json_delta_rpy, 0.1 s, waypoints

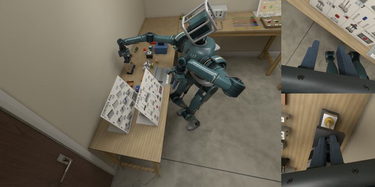R 563 -447 1014, -3 -3 -100, 100 -9 -2, 9. L 380 217 1160, 30 -6 -95, -19 -98 0, 35. Base. Camera 717 807 1912, -11 -64 -76, -92 35 -16

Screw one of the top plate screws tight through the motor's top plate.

{"right": {"position": {"x": 0.0, "y": 0.0, "z": -2.0}, "rotation": {"roll": -0.3, "pitch": -2.2, "yaw": -49.2}, "grip": 0.00}, "left": {"position": {"x": -0.4, "y": 0.0, "z": 0.1}, "rotation": {"roll": -0.2, "pitch": -0.2, "yaw": 0.1}}, "base": {"forward": 0.0, "left": 0.1, "turn_left": 0.0}}
